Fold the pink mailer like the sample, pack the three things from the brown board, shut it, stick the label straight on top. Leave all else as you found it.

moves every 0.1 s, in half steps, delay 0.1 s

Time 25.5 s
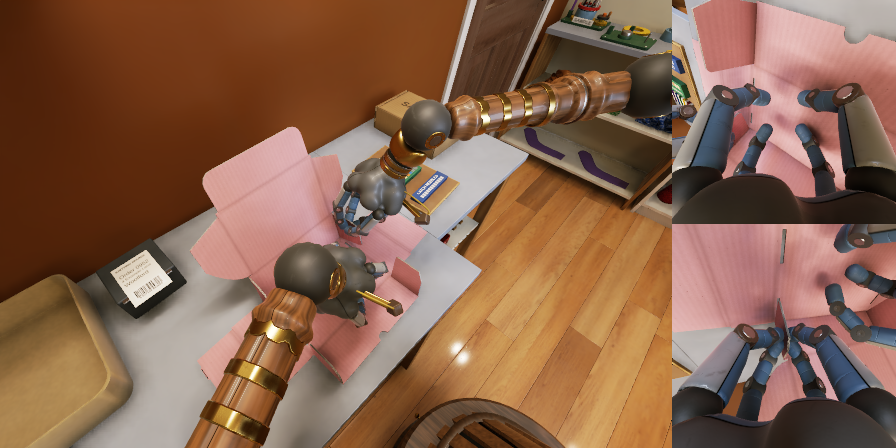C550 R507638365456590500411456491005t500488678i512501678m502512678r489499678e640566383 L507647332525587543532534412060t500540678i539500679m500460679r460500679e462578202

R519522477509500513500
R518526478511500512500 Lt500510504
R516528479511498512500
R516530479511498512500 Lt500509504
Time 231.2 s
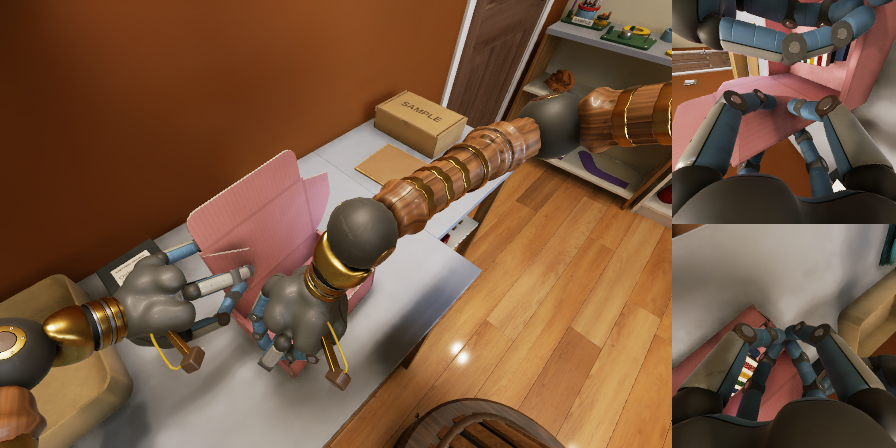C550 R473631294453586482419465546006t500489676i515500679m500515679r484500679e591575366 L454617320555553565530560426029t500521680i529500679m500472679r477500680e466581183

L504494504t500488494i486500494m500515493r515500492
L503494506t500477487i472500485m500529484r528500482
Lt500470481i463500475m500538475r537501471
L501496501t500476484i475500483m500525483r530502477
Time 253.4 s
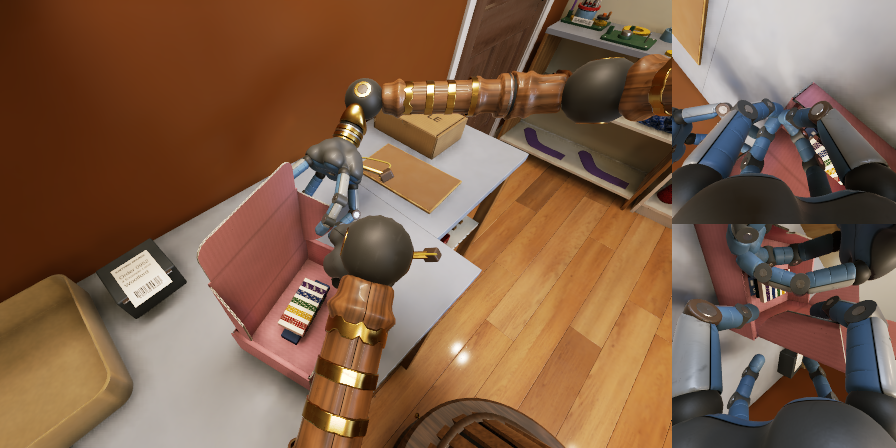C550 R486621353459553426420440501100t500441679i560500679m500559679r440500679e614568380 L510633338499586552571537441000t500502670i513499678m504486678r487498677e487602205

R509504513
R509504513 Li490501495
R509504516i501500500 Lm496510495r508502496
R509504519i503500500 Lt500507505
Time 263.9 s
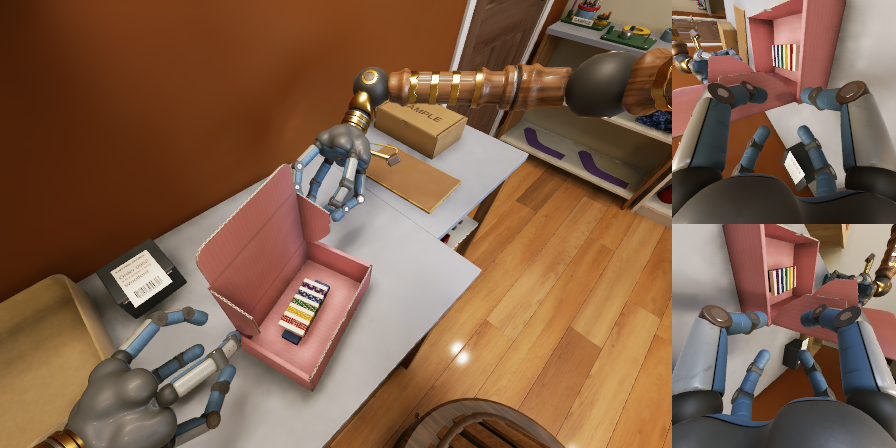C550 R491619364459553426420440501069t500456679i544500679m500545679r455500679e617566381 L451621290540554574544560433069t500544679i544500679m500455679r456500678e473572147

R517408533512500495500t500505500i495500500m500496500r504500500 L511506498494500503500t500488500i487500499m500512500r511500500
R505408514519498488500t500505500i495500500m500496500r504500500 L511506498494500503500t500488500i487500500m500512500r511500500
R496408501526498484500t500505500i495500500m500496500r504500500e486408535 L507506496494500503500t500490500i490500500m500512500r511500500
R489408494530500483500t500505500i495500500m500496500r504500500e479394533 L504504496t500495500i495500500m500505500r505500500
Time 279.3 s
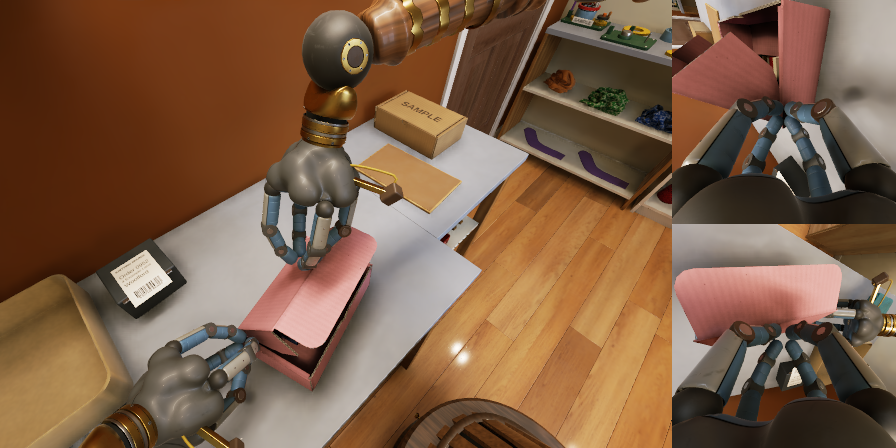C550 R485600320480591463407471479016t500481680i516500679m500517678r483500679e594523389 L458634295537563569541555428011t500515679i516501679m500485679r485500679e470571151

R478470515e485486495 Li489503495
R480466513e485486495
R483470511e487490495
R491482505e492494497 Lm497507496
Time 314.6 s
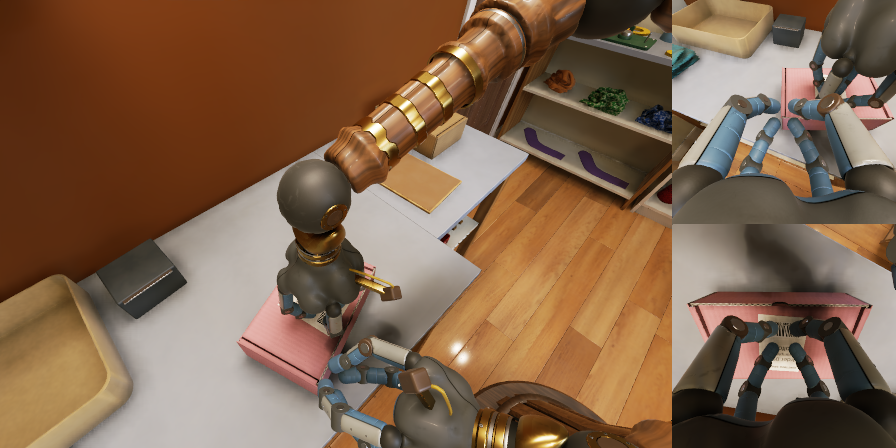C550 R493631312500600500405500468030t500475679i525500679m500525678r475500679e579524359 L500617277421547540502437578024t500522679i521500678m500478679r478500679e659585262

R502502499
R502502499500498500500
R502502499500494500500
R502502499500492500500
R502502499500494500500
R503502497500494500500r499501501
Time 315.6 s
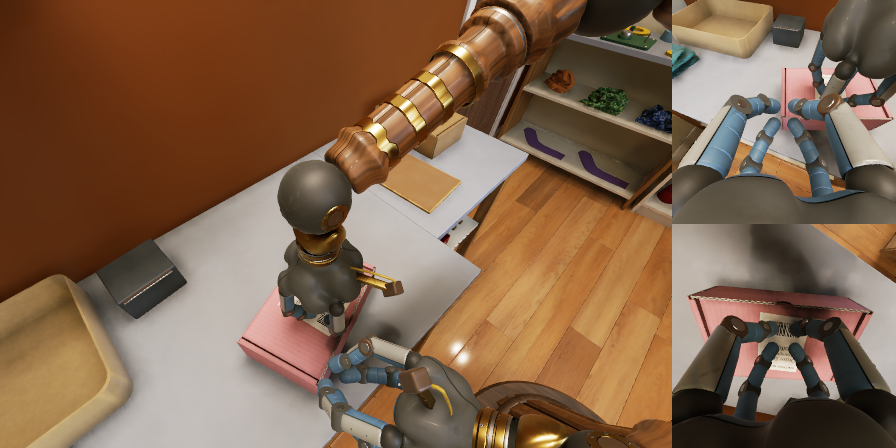C550 R493631312500600501408500461030t500475679i525500679m499524679r476499679e579523358 L500617277421547540502437578024t500522679i521500678m500478679r478500679e659585262

Rr498502501
Rt500498500i503500500m502505501r495502501 Lt500503500i504500500m500497500r497500500
R502504499t500492500i509500500m502512501r488502501 L502498499t500509500i509500500m500491500r491500500
R502502499t500491500i510500500m502515501r485501501 L500498497t500513500i513500500m500487500r487500500
R502486499t500491500m501516501r484501501 L496496493t500510500
R503468500m500513501r487500501 L491494486i507500501
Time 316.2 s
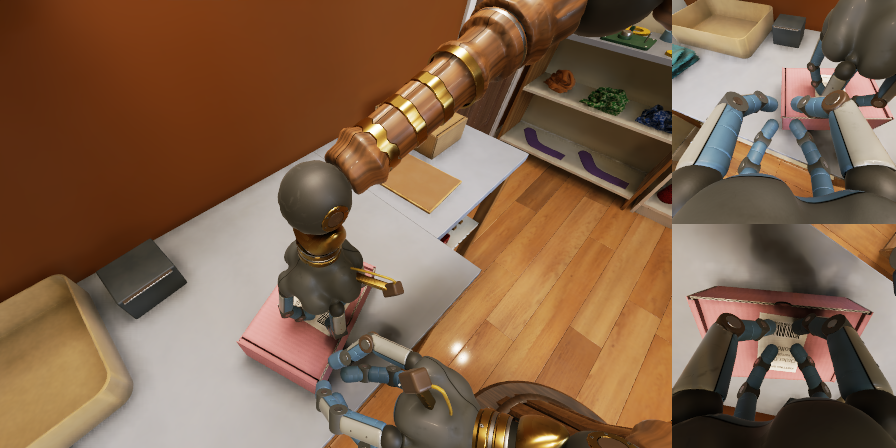C550 R493632312500600500408500461041t500469679i531500678m501530678r470501678e579523358 L500617277421547540502437578038t500529679i528500678m500472679r472500678e659585262

R507458505497500500500t500499500m499503500r498499500 L490490482
R514456514496502501500m499496500r504499500 L486488477
R533458540490504503500r506499500e541480562 L481484471
R550460563482504507500e568482592 L478482467
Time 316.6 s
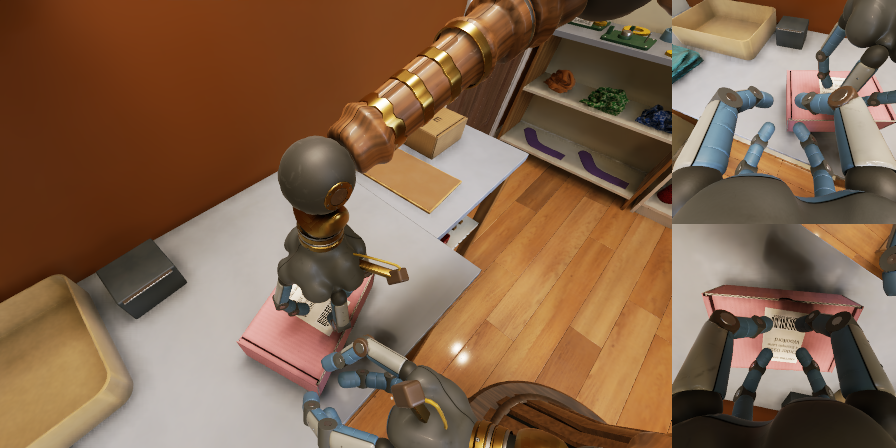C550 R494624313499600499408499462055t500465679i535500679m500539679r461501679e581519363 L497615273421547540502437578050t500535679i534500679m500465679r465500679e656588262

R557462578479504509500m500498500e592490605 L473480465
R561464580479504509500e596498597 L472480463
R559464578479506509500e602504589 L474480462
R558464576478506508500e609508581 L474482459
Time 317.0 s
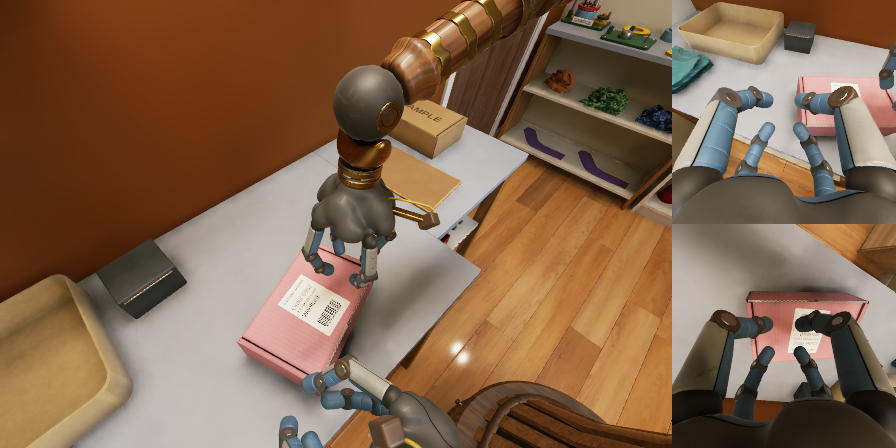C550 R506616328492599486407488465051t500465679i535500679m500535679r465500679e600515384 L491611266421547540502437578050t500535679i535500679m500465679r465500679e647594260

R559464578479504507500 L471480459
R554466572482504507500 L474482462e451526488
R533480543488502505500 L484488477
R513494513
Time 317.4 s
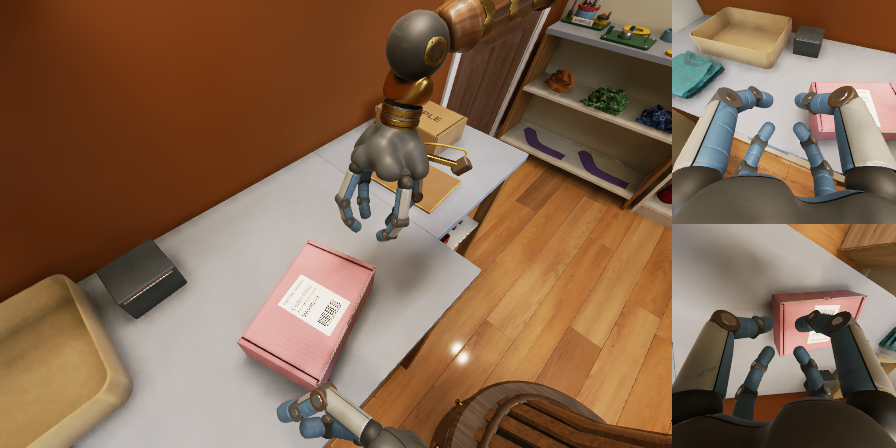C550 R518608345485595472407477472051t500465679i535500679m500535679r465500679e624517400 L485607258421547540502437578050t500535679i535500679m500465679r465500679e637602258

R502500496499500498500 L499502496
hold
hold
hold
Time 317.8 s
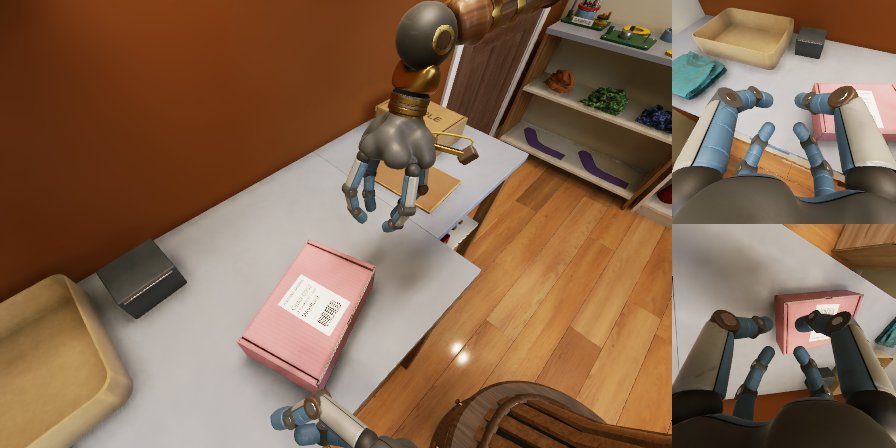C550 R519607347484594469407475473051t500465679i535500679m500535679r465500679e627518401 L484607257421547540502437578050t500535679i535500679m500465679r465500679e636602257

hold
hold
hold
hold
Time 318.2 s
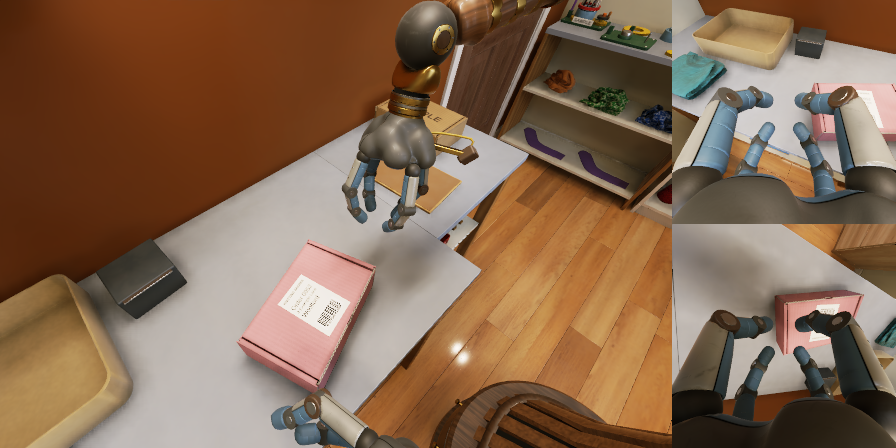C550 R519607347484594469407476473051t500465679i535500679m500535679r465500679e627518401 L484607257421547539502437578050t500535679i535500679m500465679r465500679e636602257

hold
hold
hold
hold
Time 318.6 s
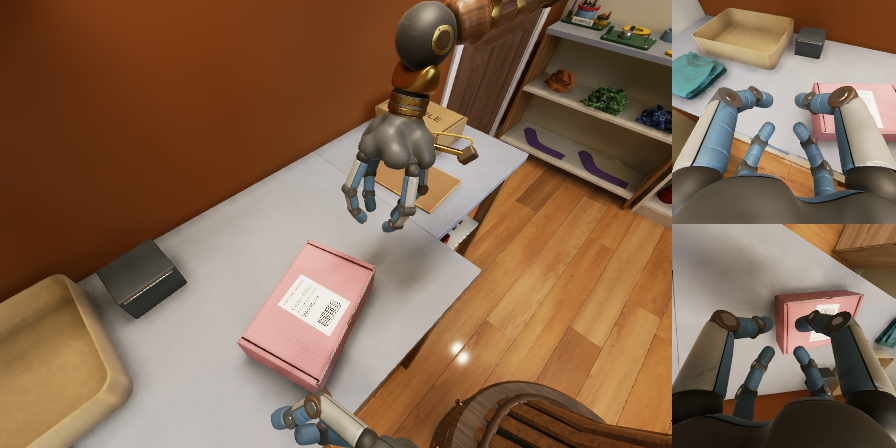C550 R519607347484594469407476472051t500465679i535500679m500535679r465500679e627518401 L484607257421547539502437578050t500535679i535500679m500465679r465500679e636602257

hold
hold
hold
hold
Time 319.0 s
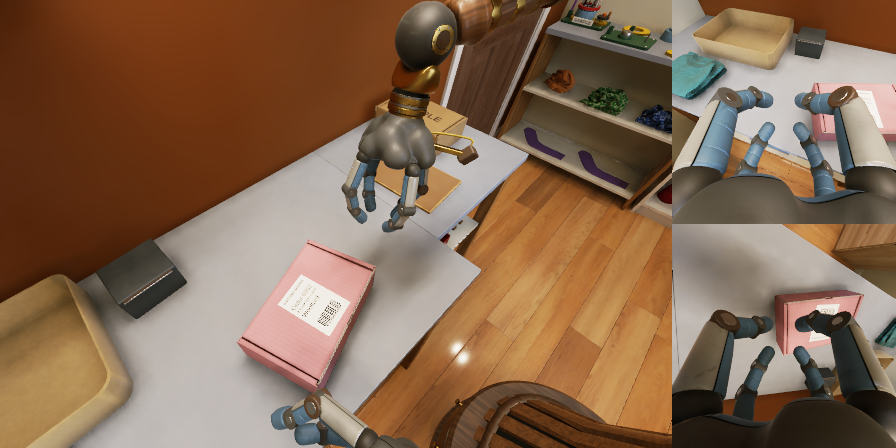C550 R519607347484594469407476472051t500465679i535500679m500535679r465500679e627518401 L484607257421547539502437578050t500535679i535500679m500465679r465500679e636602257

done
